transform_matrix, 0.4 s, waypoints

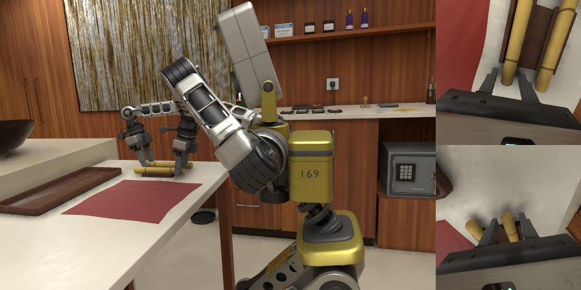R 544 -207 24, -27 0 -96, -2 -100 0, 45. L 378 -129 23, 27 0 -96, -2 -100 0, 45. Base. Camera -78 923 341, 28 -94 -20, -96 -27 -7
right matrix: 0.963 -0.024 -0.268 0.544 -0.023 -1.000 0.004 -0.207 -0.268 0.002 -0.963 0.024; gripper: 0.045
left matrix: 0.963 -0.019 0.270 0.378 -0.019 -1.000 -0.005 -0.129 0.270 0.000 -0.963 0.023; gripper: 0.045
base: 0.000 0.000 0.000

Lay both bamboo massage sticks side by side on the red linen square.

right matrix: 0.963 -0.024 -0.267 0.544 -0.024 -1.000 0.005 -0.207 -0.267 0.002 -0.964 0.024; gripper: 0.014
left matrix: 0.963 -0.027 0.270 0.377 -0.026 -1.000 -0.007 -0.129 0.270 0.000 -0.963 0.024; gripper: 0.000
base: -0.001 0.000 0.000
